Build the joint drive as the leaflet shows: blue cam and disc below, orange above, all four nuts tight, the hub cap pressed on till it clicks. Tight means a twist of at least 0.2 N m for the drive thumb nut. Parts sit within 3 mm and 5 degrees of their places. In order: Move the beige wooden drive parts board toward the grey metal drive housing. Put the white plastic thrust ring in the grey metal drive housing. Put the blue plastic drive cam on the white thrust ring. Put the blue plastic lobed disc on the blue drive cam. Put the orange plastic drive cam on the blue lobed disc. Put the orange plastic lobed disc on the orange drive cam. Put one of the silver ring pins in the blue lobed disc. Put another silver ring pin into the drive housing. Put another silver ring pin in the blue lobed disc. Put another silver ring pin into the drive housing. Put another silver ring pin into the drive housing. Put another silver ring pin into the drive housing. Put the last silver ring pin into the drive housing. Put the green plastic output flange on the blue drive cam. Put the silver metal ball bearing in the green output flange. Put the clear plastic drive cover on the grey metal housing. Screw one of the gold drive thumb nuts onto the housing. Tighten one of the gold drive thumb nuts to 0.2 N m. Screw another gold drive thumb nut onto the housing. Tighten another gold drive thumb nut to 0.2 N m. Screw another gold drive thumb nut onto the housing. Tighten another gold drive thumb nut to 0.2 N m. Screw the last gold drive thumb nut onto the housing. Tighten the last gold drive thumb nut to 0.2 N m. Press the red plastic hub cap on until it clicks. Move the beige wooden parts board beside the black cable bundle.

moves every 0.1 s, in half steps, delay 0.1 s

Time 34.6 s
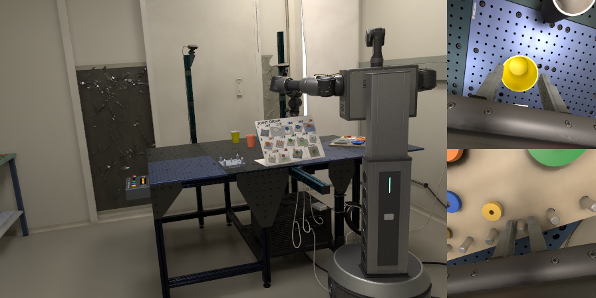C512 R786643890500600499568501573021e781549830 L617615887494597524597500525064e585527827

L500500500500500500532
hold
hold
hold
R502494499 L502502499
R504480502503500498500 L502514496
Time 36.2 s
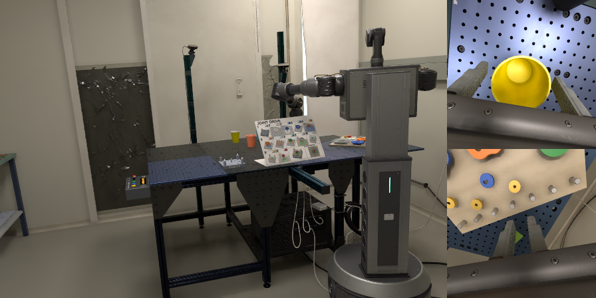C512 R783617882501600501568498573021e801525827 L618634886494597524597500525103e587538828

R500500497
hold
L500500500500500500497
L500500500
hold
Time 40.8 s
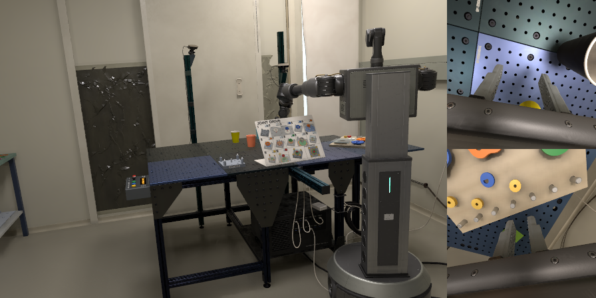C512 R783617882501600501568499573021e801525827 L601632907494597524597500525056e597540834

L499500498500500500497
hold
L502500499500500500497
hold
L500500500500500500497
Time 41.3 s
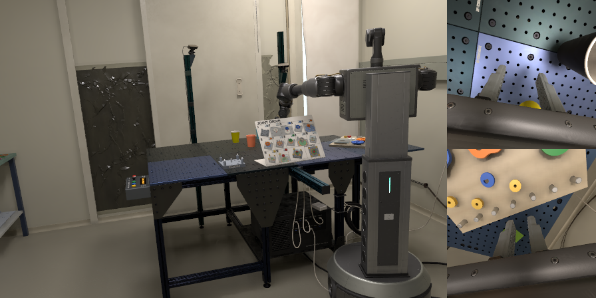C512 R783617882501600501568499573021e801525827 L601632907494597524597500525050e597540834

hold
L500500500500500500497
hold
L500498500500500500497
hold
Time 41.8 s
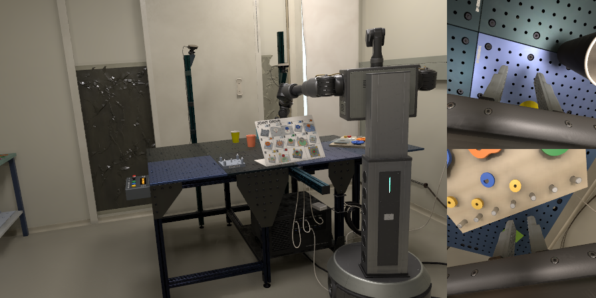C512 R783617882501600501568499573021e801525827 L601632907494597524597500525041e597540834

L500500500500500500497
hold
L500500500500500500497
hold
L500498500500500500497
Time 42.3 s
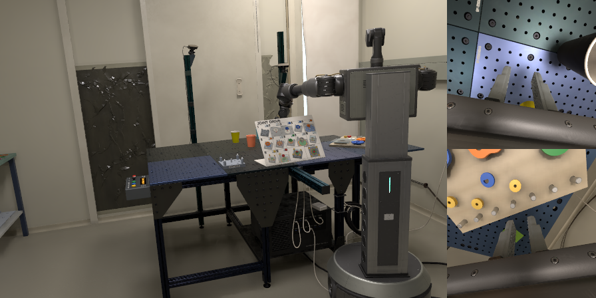C512 R783617882501600501568499573021e801525827 L601632907494597524597500525035e598540834

hold
L502500499500500500497
hold
L500500500500500500497
hold
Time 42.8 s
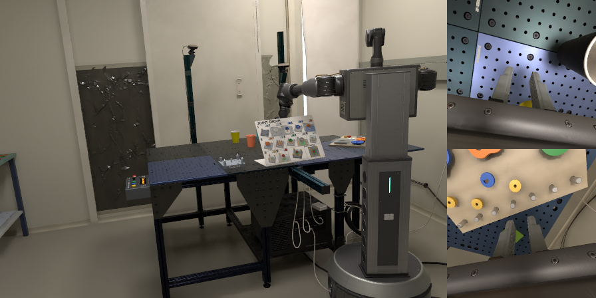C512 R783617882501600501568499573021e801525827 L601632907494597524597500525026e598540834

L500500500500500500497
hold
L500500500500500500497
hold
L499498498500500500497
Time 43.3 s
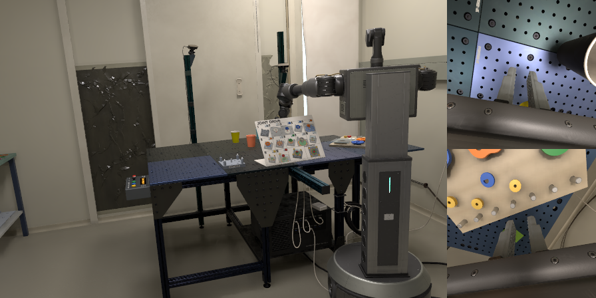C512 R783617882501600501568499573021e801525827 L601632907494597524597500525020e598540834

hold
L500498500500500500497
hold
L502500499500500500497
hold
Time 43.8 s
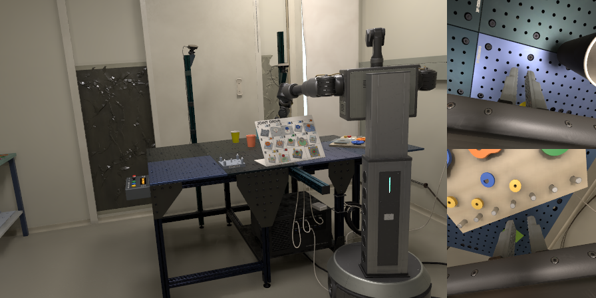C512 R783617882501600501568499573021e801525827 L601632907494597524597500525011e598540834

L500500500500500500497
hold
L500500500500500500497
L500500500500500500540
L500500500500500500540
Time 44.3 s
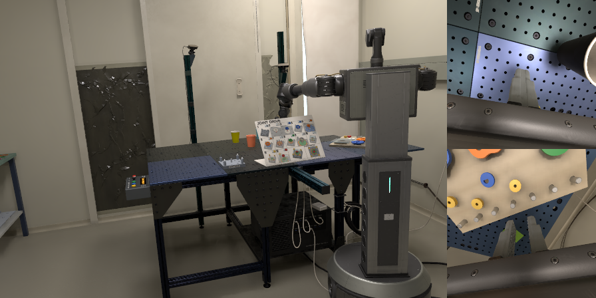C512 R783617882501600501568499573021e801525827 L601632907494597524597500525000e598540834

L500500500500500500540
L499500498500500500540
L502498499500500500540
L500498500500500500540
L500498500500500500540
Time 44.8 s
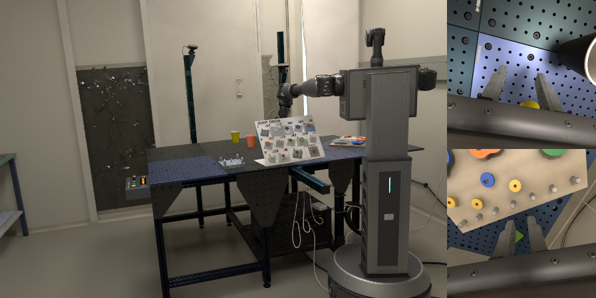C512 R783617882501600501568499573021e801525827 L601632907494597524597500525054e598540834

L500500500500500500540
L500500500500500500527
hold
hold
hold
L506500498
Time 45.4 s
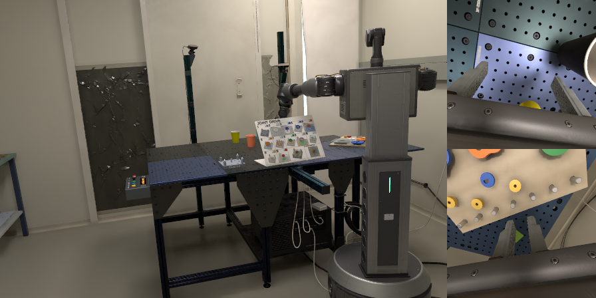C512 R783617882501600501568499573021e801525827 L601632907494597524597500525102e598540834

L512500496
L524502495
L538502495
L551504486
L555504471
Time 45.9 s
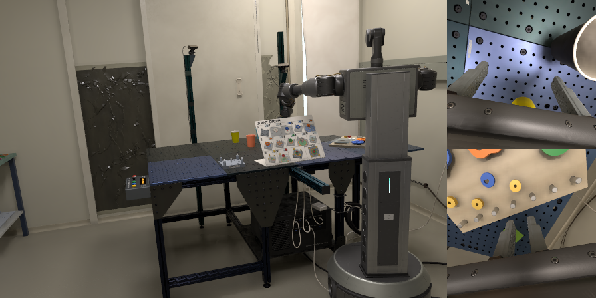C512 R783617882501600501568499573021e801525827 L607632906494597524597500525102e598540834

L548504454
L532504441
L521504436
L514504441500500500500
L511504453
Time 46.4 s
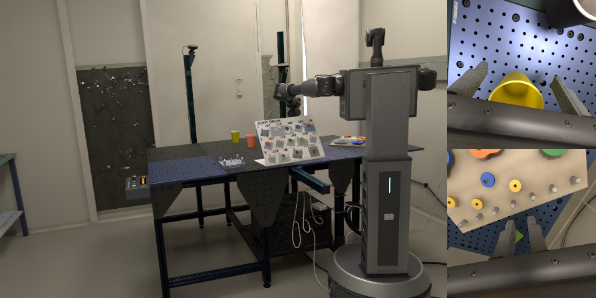C512 R783617882501600501568499573021e801525827 L616634892494597524597500525102e591539830

L507504468
L504502482
hold
hold
hold
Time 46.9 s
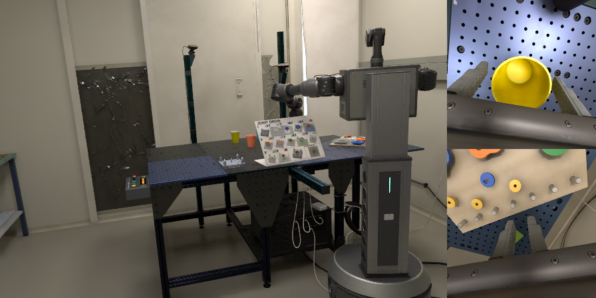C512 R783617882501600501568499573021e801525827 L618634886494597524597500525102e587539828

L500500500500500500469
hold
hold
hold
hold
hold
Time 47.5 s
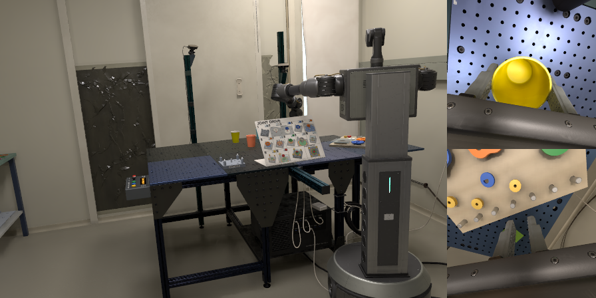C512 R783617882501600501568499573021e801525827 L618634886494597524597500525074e587539828

L500498500
L500494500
L500490500
L500486500
L500484500
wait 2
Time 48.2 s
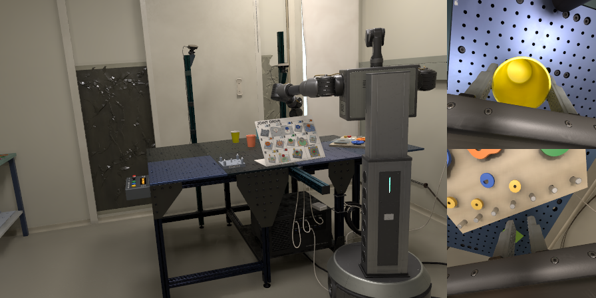C512 R783618882501600501568499573021e802525827 L618633886494597524597500525074e587539828

hold
hold
L500498497500500500500
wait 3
L500500500
hold
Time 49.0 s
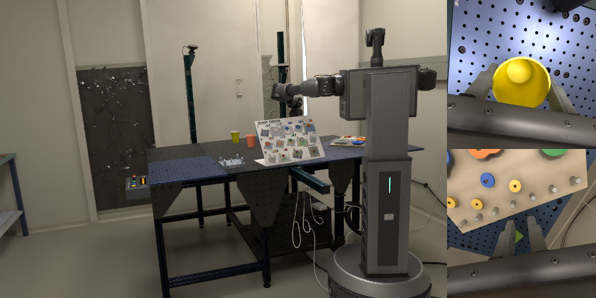C512 R783617882501600501568499573021e801525827 L618633886494597524597500525074e587539828

hold
hold
L500500500500500500528
hold
hold
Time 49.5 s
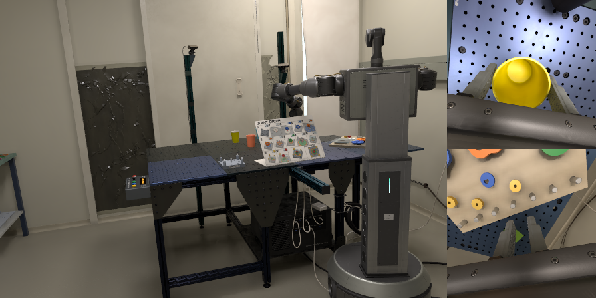C512 R783617882501600501568499573021e801525827 L618633886494597524597500525085e587539828

hold
R501502502 L500494497
R504516509498496501500 L500474497
R506534518498492501500 L504452499500502500500
R510550527498488501500 L521434502498512501500
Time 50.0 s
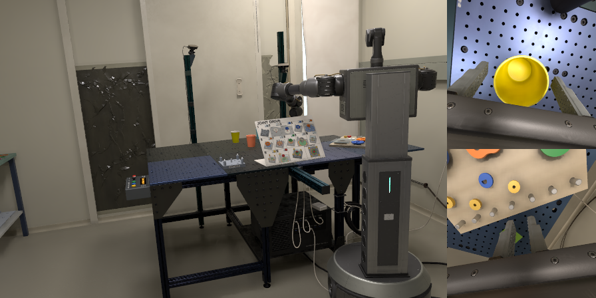C512 R783620883500600500567500574021e800526828 L618630886494597524597500524102e586538828

R512556534500488500500 L543434506496526505500
R510548527500490500500 L576456507491544509500
R507530517502492499500 L602482509485558510500
R504512509 L612496506483566510500
R502504503 L615500499483568507500
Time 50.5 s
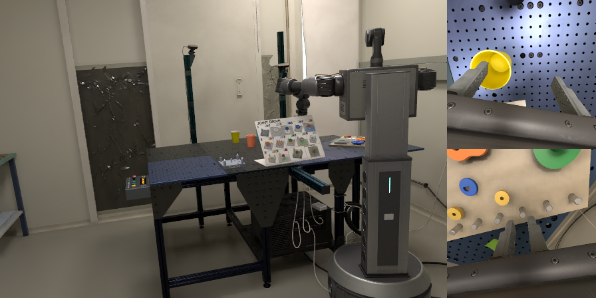C512 R786631889500600500560500580021e789537831 L635619888496598519599507489102e595530833

L612506485482572506500e590488537
L604510470483572504500
L593516448484572502500
L582524429484570499500
L565528415487564499500
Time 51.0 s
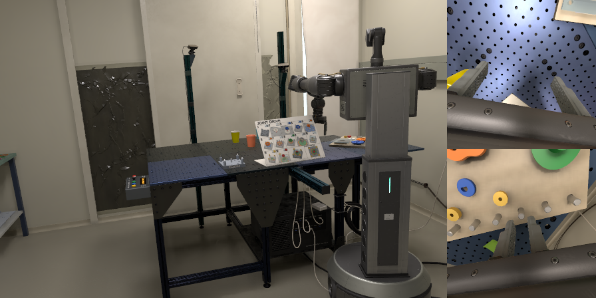C512 R786631889500600500560500580021e788538831 L662622879499600505571504430102e618528842

L550530408492556499500
L539528413496546498500
L531524429499536498500
L521516451500526500500
L512510469500518500500
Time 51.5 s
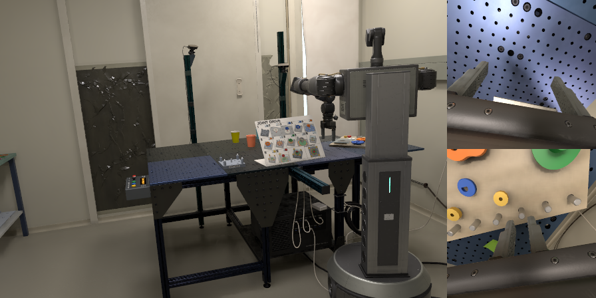C512 R786631889501600500560500580021e788538831 L674629858500600500534500406102e621532842

L506504484
hold
hold
R500502500
R498514501
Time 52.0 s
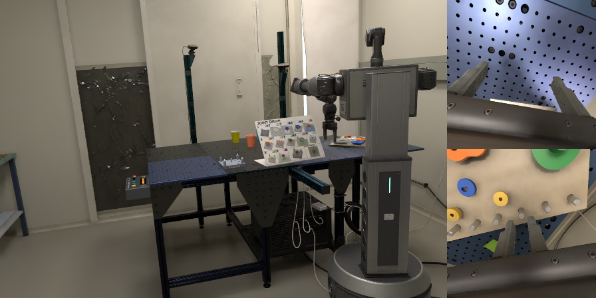C512 R786631889501600500560500580021e788538831 L675630855501600500529500404102e622532843

R498530501
R498544501
R498550501
R498540501
R501524502
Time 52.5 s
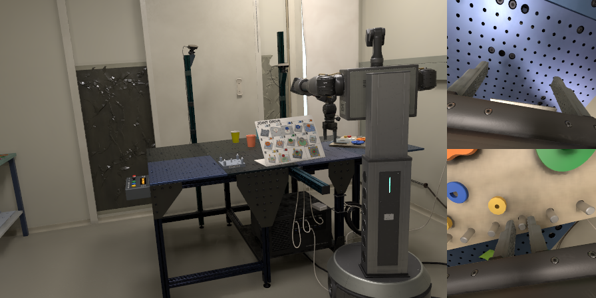C512 R786640889501600500560500580021e784545831 L675630855501600500529500404102e622532843

R500512500
hold
hold
hold
R500498500501500502479
hold
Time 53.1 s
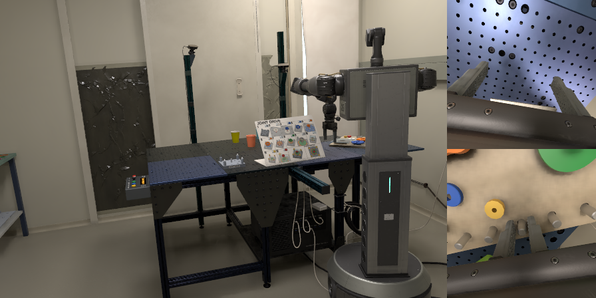C512 R785643890501600500560500580021e781549830 L675630855501600500529500404102e622532843

hold
hold
hold
hold
R498500497
R494500495
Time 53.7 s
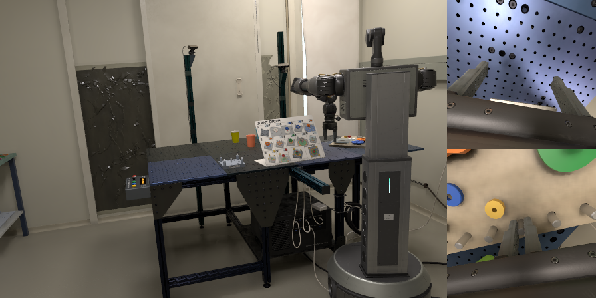C512 R785643890500600501560500580011e783548830 L675630855501600500529500404102e622532843

R487500489498502501500
R476500480
R465500471
R457500467 L499500498
R451500461
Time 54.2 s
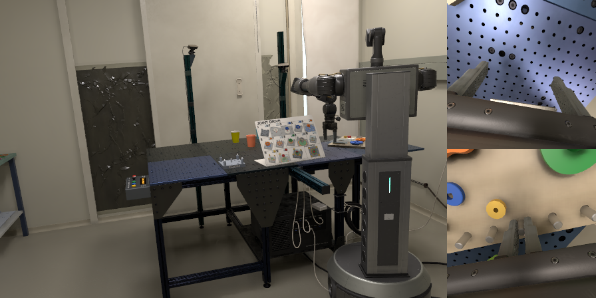C512 R781643886501600501561499579011e787546830 L675630856501600500529500404102e622532843

R448500461
R450500464
R450500464
R450500464
R445500461e503490500
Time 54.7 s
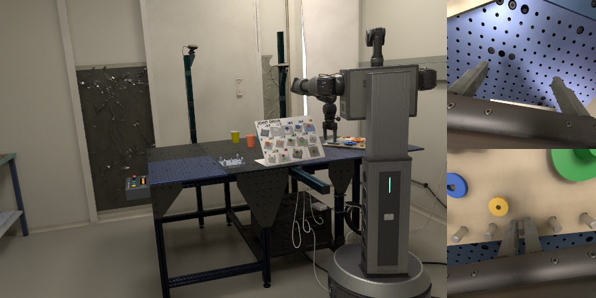C512 R770643878501600501561499579011e793543829 L675630855500600500529500404102e622533843

R443500462e497494502
R445500463498498501500
R450500464
R452500463
R453500462
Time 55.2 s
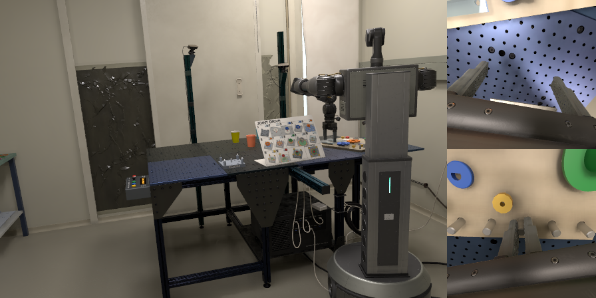C512 R757642869500600501560499580011e793542829 L675630855501600500529500404102e622533842

R453500462
R452500460
R456500458
R465500454
R476498449
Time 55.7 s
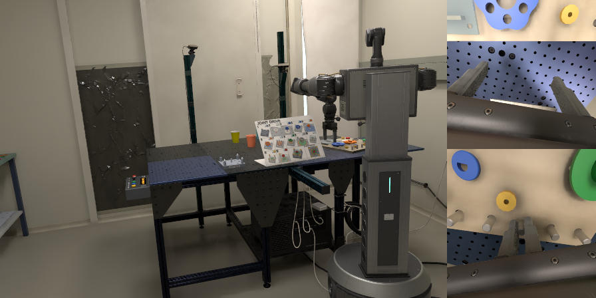C512 R747643860500600501560499580011e791543830 L675630855501600500529500404102e622533843

R487498443
R498500438e521500495
R505500435e521500495
R508500435e523502494
R509502440e518504494
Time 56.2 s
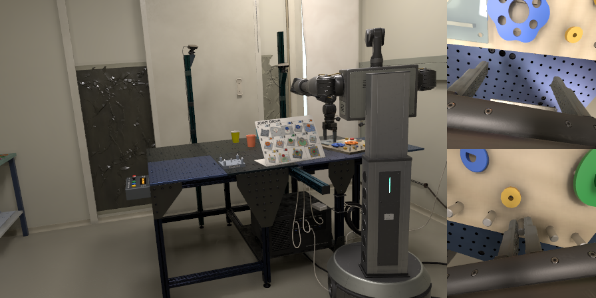C512 R744642846499600501560499580011e795544829 L674630856501600500529500404102e622533843

R508502453
R506502464
R503502473
R502502482
hold
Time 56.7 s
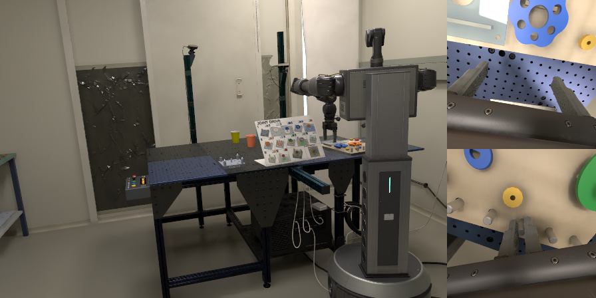C512 R745642837500600501560500580011e798545827 L675630856501600500529500404102e622533843

hold
R500500500500500500500
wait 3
R502500499500500500514
R502498499500500500510
hold
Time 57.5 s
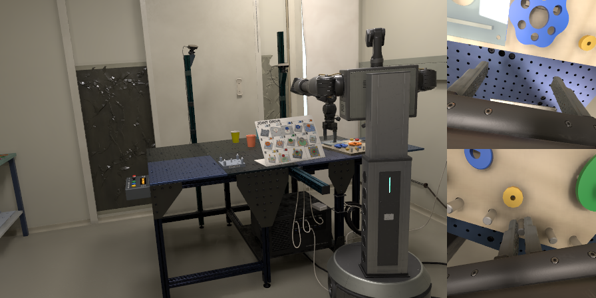C512 R745642837500600501560500580011e798545827 L675630855501600500529500404102e622533843

hold
hold
R500486497497500500500
R502468496496500498500
R507442510497492500500
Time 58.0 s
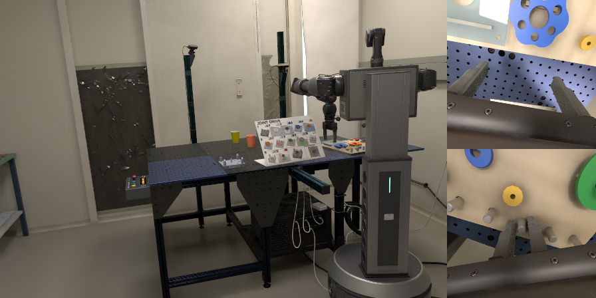C512 R745641837500600500560500580021e798544827 L675630855501600500529500404102e622533843

R515422531500482500500
R528438564500462500500
R542474593500444500500e504460502
R551498611500436500500e491474501
R552502615500432500500e480482507
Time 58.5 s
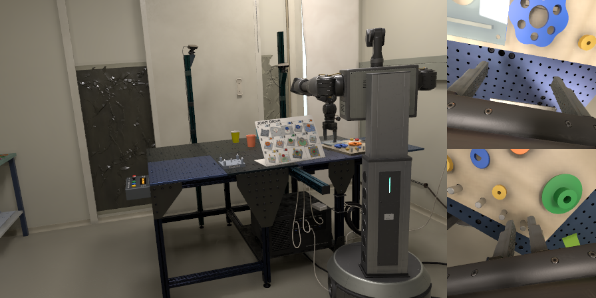C512 R751628849500600499538501593021e801532828 L675630855501600500529500404102e622533843

R552502615500432500500e466488512
R549502610501434502500e456494514
R543504599501440502500
R535510581502450499500
R521518551502468499500
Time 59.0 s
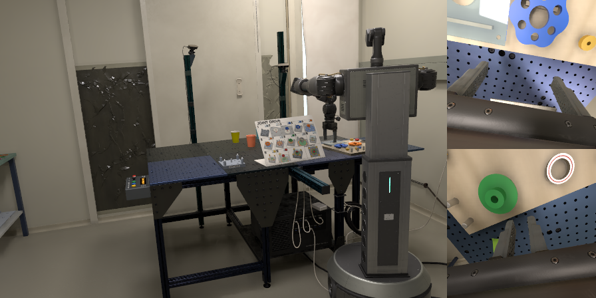C512 R765628877500600498480502598021e791530830 L675630855501600500529500404102e622532843

R510522525
R505518507502496499500
R501508502
R500502500
hold
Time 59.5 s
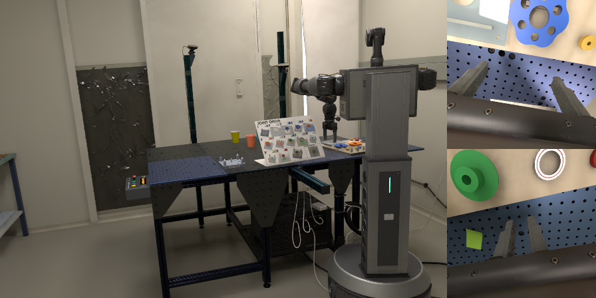C512 R768632884500600499466501594021e784534832 L675630855501600500529500404102e622533843

hold
R497506500503500500540 L500504497
R497510500503500500540 L503508493498498501500
R496520501501500502540 L505516489498496501500
R493530500501500502540 L505522487500494500500
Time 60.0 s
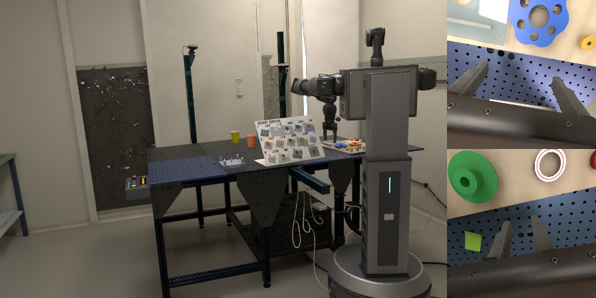C512 R767633884500600500466500594039e785535832 L675631855500600500530500404102e622533843

R494540499500500500540 L504532485500494500500
R497542502500500500540e485540496 L505538487500494500500
R498540501e486546498 L503540490
R500534500 L502540496
R500524500 L502538499
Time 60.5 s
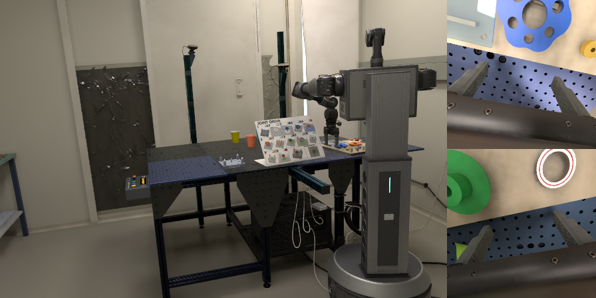C512 R766643884500600500466500594102e782544831 L676639852500600500534500406102e624540842

R500516500 L500532500
L499522498
L500514500
hold
hold
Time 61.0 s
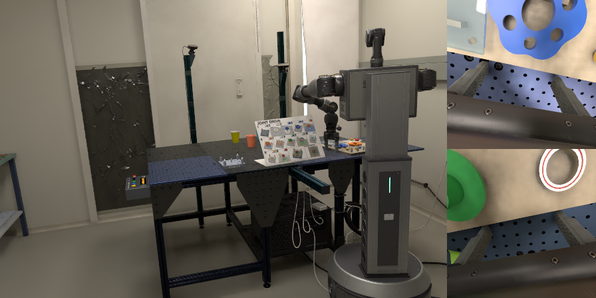C512 R766647884500600500466500594101e780547831 L676646852500600500534500406102e625545842

hold
R498500497502502499500 L504500502
R494500495 L509502506
R489500495498500501500 L515502507502500499500
R487500495498500504500 L516500506502500496500
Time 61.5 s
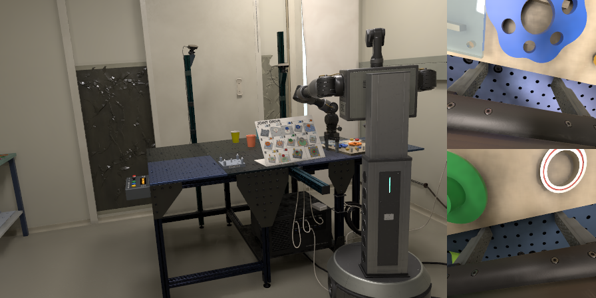C512 R766647884500600501466499594101e781547831 L677647852500600500534500406102e626546842

R484500494496500505500 L516498506503500493500
R480500492496500508500 L520498508504500492500
R479500491 L523496508504500492500
R477500492 L525494507503500490500
R475498493497500507500 L525492507
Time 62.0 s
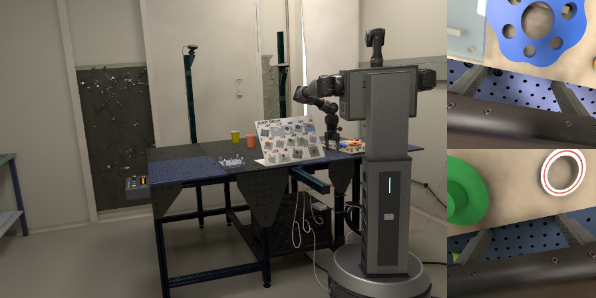C512 R765647884499600500466500594101e781547831 L678647853501600501534500406102e626546842

R475496493 L525490507
R475492493 L526484509
R476490490 L526480509
R476488490 L526476509
R476488490 L526478506
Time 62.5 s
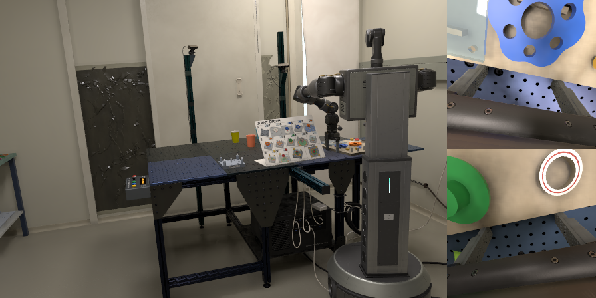C512 R765645884499600500466500594102e782546831 L678646853501600500534500406102e626545842

R475490493 L526482506
R475494493
L526490509
R499498498
hold
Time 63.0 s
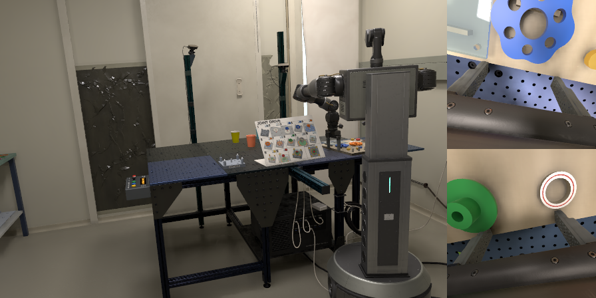C512 R762643883497600499466500594101e782544831 L681643853504600501534500406102e626544842

hold
hold
hold
R519498506502502496500 L496498498499500506500
R537496511503502490500 L491496494498500511500
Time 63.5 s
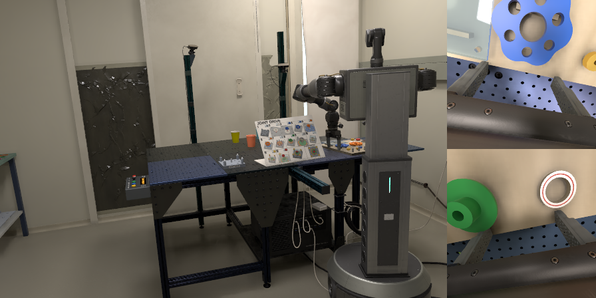C512 R762643883496600499466500594101e782544831 L681643854505600502534500406102e625544842

R535496512503500490500 L488498494497500510500
R522502507 L487502495
R510510503 L490508497
R503516500 L494516499
R498518501 L500518500
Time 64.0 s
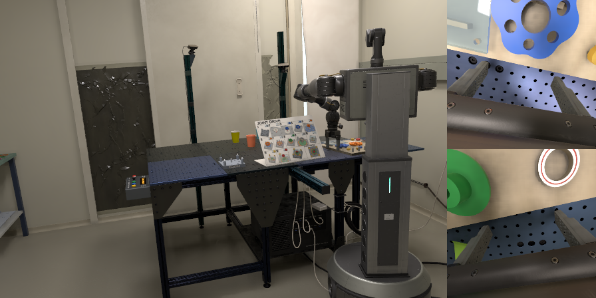C512 R769643885501600500466500594101e782545831 L678643852500600500534500406102e627543843

R500516500 L503518500
R496510498 L506510501
R490504497 L510504503
R487500495500500503500 L513500505502500496500
R485500493497500507500 L515500504503500493500
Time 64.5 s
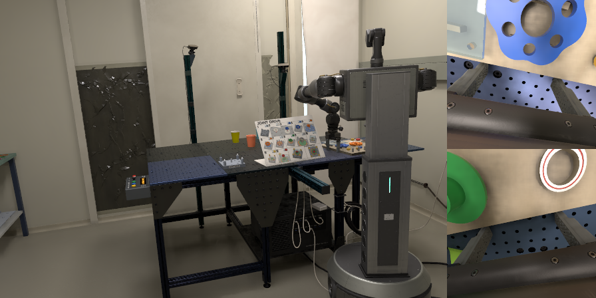C512 R768647885501600500466500594101e780547831 L679647853500600500534500406102e628546842

R483500493496500508500 L517498507503500493500
R476500490497500510500 L524498510503500490500
R470500489497500510500 L530496511505500489500
R465500488495500511500 L535496512505500487500
R460502489494500512500 L538496512505500487500
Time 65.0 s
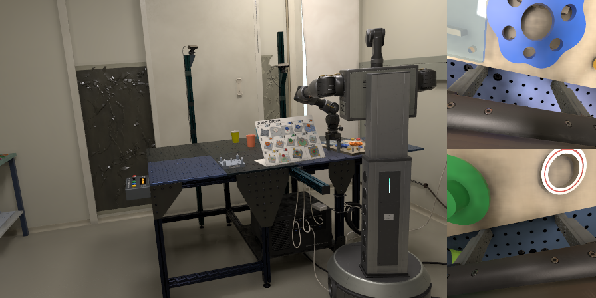C512 R767646884498600500466500594101e782547831 L680647853502600501534500406102e627547842

L541496513
R459504487496500512500 L541496513505500487500
hold
hold
hold
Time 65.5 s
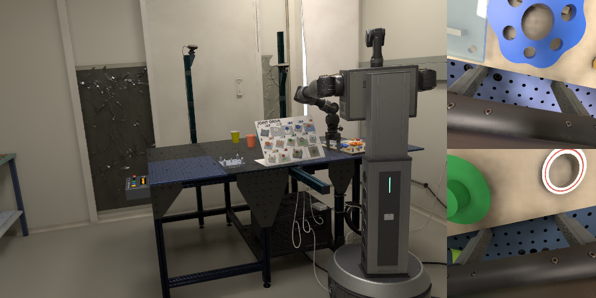C512 R767646884498600500466499594101e782547831 L680647853502600501534500406102e627547842

hold
R459502490 L541492513
R459498490 L541490513
R460496489 L541486513
R459496487 L541482513
R459496487 L541480513
